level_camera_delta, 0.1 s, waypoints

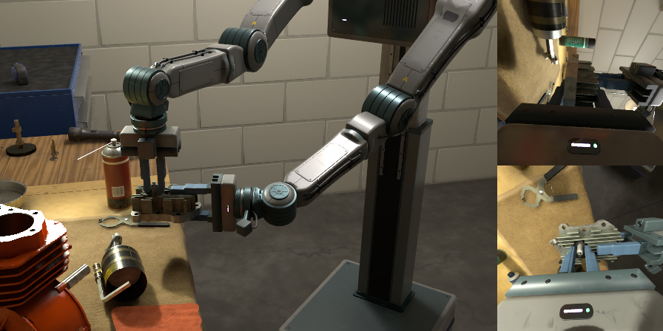R -194 547 1115, 0 100 1, 100 0 -7, 18. L -149 584 1111, -100 1 7, -1 -100 0, 46. Camera 709, 0 41 91, 100 1 0

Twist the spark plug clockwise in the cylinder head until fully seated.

R500500500500398500500 L500498500500499500490
